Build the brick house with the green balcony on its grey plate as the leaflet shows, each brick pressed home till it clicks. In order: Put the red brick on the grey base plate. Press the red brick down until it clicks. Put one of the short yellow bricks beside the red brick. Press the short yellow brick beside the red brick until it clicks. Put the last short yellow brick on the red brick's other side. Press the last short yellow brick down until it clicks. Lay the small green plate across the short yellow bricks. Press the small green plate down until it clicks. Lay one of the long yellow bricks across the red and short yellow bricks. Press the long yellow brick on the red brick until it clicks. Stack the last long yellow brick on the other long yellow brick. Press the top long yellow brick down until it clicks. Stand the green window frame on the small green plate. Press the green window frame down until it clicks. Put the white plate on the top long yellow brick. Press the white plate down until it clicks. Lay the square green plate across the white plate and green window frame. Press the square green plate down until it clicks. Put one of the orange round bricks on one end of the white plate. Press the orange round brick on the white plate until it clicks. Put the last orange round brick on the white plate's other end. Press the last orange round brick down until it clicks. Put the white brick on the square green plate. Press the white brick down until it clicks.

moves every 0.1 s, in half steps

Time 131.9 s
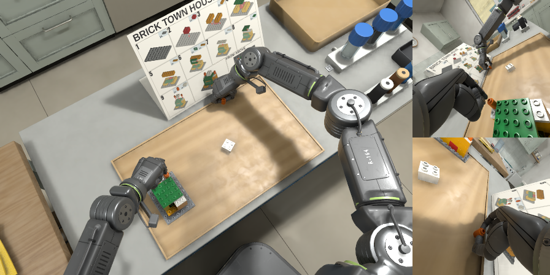C568 R511716371500600500404500471005t515526590i515549591m506536559r492534553l482533548e581654327 L469690302520595525463531412000t517463567i515460605m505463562r492466555l481468550e439644199

R500498497r500500498
Ri501492497m500500497r500500498l500500498
hold
Rm500500497r500500498l500500498
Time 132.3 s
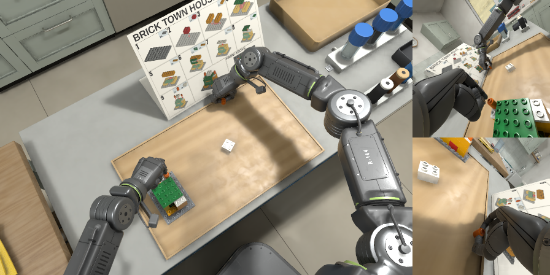C568 R511716371500600500404500471004t515526590i515549592m506536556r492534551l482533546e581654327 L469690302520595525463531412000t517463567i515460605m505463562r492466555l481468550e439644199

hold
hold
R499496494t501508497m500501499r500501498l500501498
hold
